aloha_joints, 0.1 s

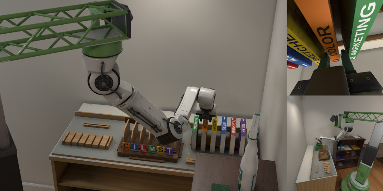R joints 21 39 -66 80 41 -65 171, 942 207 122, 32 42 -85, -80 61 0, 35. Torso joints 590. Base. Camera -151 -1291 1260, 39 79 -48, 89 -45 0
[0.365, 0.686, -1.160, 1.389, 0.713, -1.128, 2.979, 0.37, 0.590, 0.000, 0.000, 0.000]

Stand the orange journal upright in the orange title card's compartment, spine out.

[0.365, 0.687, -1.160, 1.389, 0.714, -1.129, 2.979, 0.00, 0.590, 0.000, 0.000, 0.000]
